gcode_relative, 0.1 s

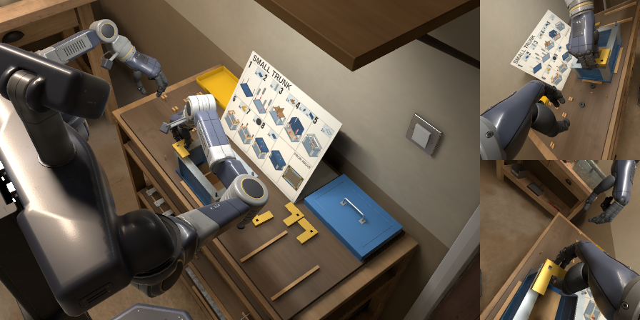R 411 260 151, 0 -5 -100, 0 100 -5, 21, tips 15 29 124, 24 65 125, 6 65 125, -10 43 56, -22 42 51. L 415 452 218, 0 0 -100, -76 65 0, 33, tips 15 -22 124, 24 -70 125, 6 -71 125, -10 -40 66, -21 -39 60. Base. Camera -33 -646 1222, 38 53 -76, 81 -59 0

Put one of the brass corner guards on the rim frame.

T1 G91 G1 X0.2 Y0.1 Z-1.8 A-0.2 B0.2 C0.0 S6.6
T2 G91 G1 X0.0 Y0.0 Z0.0 A0.0 B0.0 C0.0 S33.1
